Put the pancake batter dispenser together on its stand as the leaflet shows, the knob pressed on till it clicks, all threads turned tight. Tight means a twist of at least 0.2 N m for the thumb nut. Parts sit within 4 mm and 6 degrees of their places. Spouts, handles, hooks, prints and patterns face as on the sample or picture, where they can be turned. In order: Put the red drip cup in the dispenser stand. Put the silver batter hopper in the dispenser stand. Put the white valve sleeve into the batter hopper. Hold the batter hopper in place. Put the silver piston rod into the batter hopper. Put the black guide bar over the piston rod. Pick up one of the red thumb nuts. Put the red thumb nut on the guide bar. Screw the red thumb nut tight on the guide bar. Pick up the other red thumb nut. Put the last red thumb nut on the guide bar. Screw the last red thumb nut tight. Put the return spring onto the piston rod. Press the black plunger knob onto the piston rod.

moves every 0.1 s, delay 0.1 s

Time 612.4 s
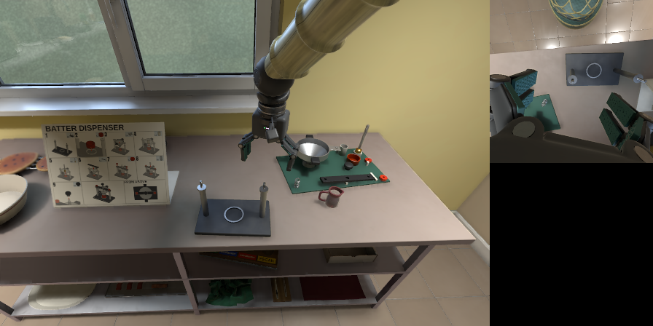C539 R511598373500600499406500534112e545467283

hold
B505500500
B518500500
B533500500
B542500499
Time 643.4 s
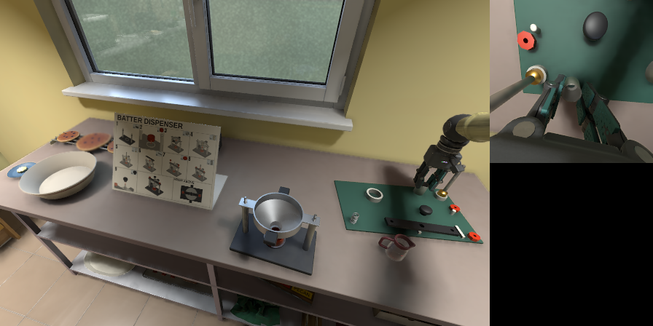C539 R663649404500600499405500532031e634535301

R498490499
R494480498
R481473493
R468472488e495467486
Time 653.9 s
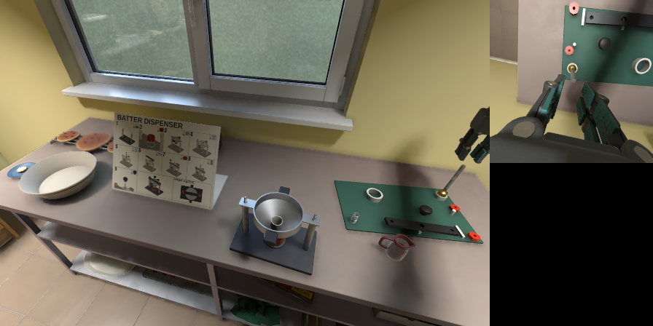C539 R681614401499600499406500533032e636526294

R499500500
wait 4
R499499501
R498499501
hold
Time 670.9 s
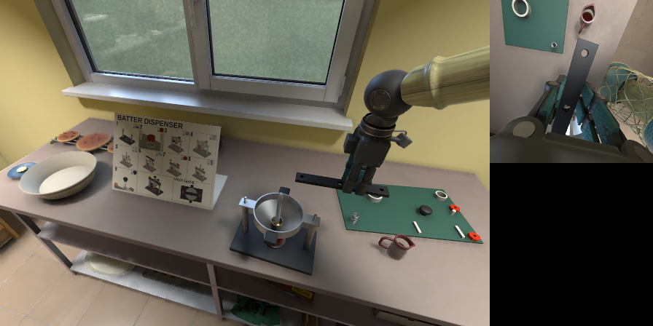C539 R558598353501600500472500404029e621484267

R449484496499502501500e471486512
R448488495500503501500e469486512
R448493495e468488514
R456502496500502501500e471492515
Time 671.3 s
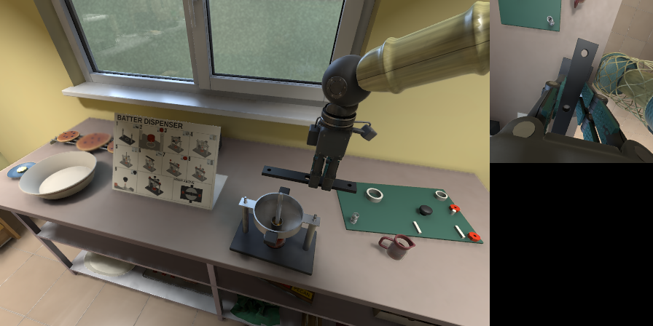C539 R535593351501600500469500405029e606477273

R467510497500502501500e476497516
R481516499e486502514
R494517500e494504511
R500511500e499504506
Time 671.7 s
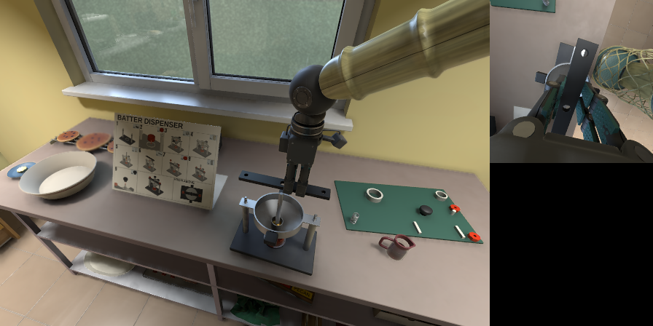C539 R526599350500600499467499406029e599477279

R500505500500500500500e500502503
hold
hold
hold
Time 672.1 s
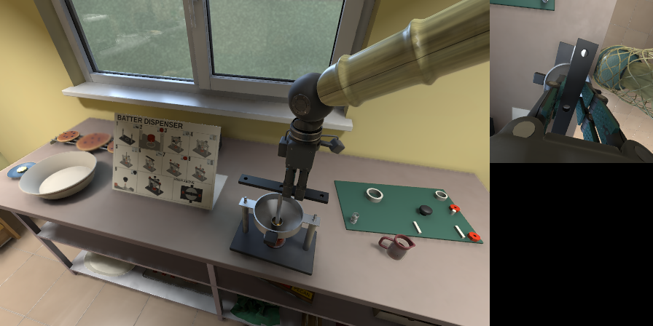C539 R526600350500600499467499406029e599477280

hold
hold
hold
R500500500
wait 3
R500504500
R500509500
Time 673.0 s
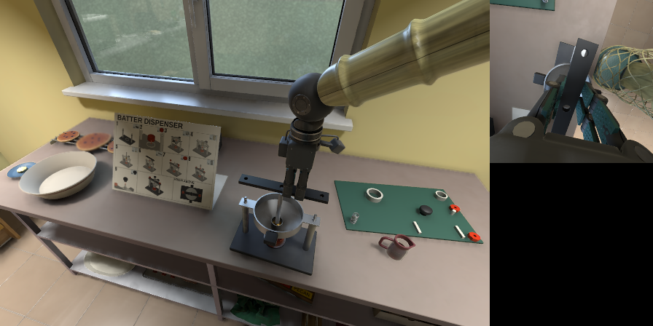C539 R526601350500600499467499406029e599478280

R499511501
R500511500
R500513500
R500516500
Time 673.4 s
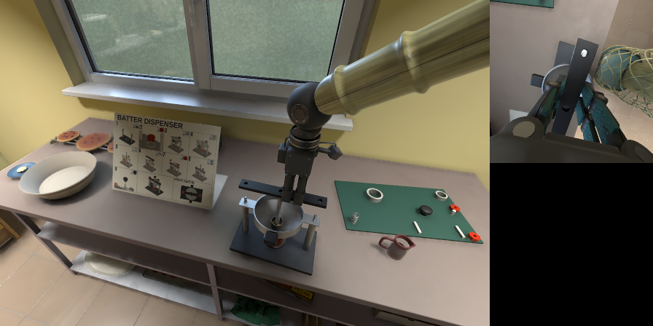C539 R526606350500600499467499405029e597479283

R500518500
R499518500
R499517500
R500517500e498506509
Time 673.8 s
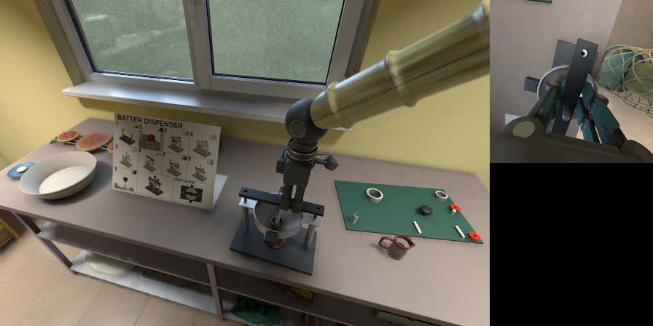C539 R526614350500600499467499405029e595481287

R500518500e498507510
R500517500e496506509
R499511500e497503506
R499505499
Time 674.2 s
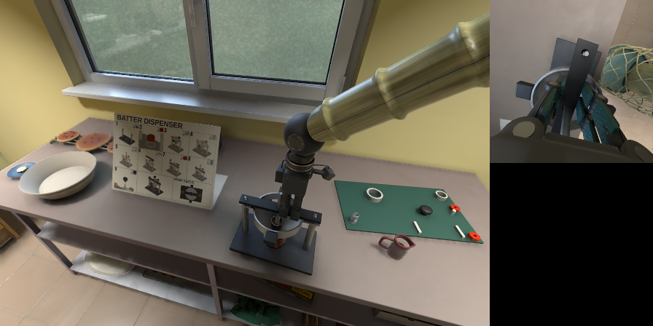C539 R526621350500600499467499406029e594483291

hold
hold
hold
R500500500
R500500500500500500513
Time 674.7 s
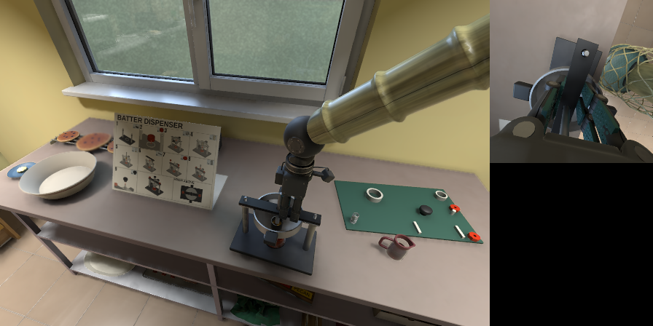C539 R526622350500600499467499405029e594484291

hold
hold
hold
R500498500
